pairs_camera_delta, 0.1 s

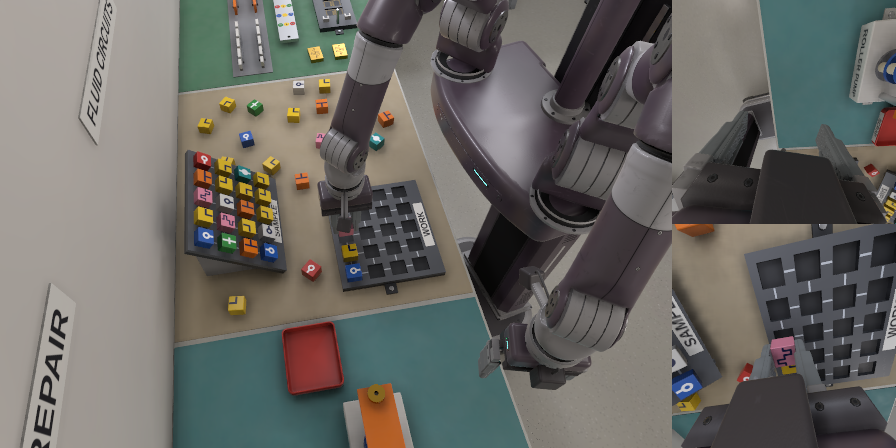R 18 0 958, 2 54 84, 99 -15 7, 29. L 270 213 690, 2 53 85, -100 -7 7, 94. Base. Camera 868, -2 -54 -84

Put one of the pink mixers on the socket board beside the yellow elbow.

R: position x=+1 y=+9 z=+16 grip=-29 | L: position x=+0 y=+0 z=+0 | base forward=+0 left=+0 turn_left=+0.0
